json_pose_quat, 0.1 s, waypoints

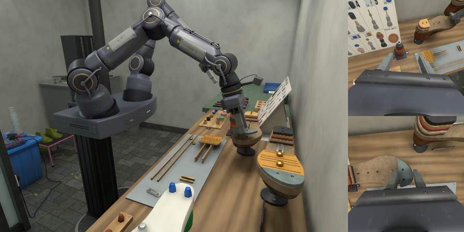R 651 -81 969, 33 0 -94, 0 -100 0, 40. L 475 285 1067, 63 -23 -74, -34 -94 0, 70. Base. Camera 728 -788 1249, -41 85 -33, 90 43 -2
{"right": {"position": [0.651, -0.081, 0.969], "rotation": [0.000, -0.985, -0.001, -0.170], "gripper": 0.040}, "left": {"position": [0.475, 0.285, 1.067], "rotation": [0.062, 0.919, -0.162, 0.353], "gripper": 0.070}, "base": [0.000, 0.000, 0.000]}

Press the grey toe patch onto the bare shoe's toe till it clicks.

{"right": {"position": [0.653, -0.079, 0.960], "rotation": [-0.002, -0.985, -0.002, -0.175], "gripper": 0.030}, "left": {"rotation": [0.063, 0.919, -0.167, 0.351]}}
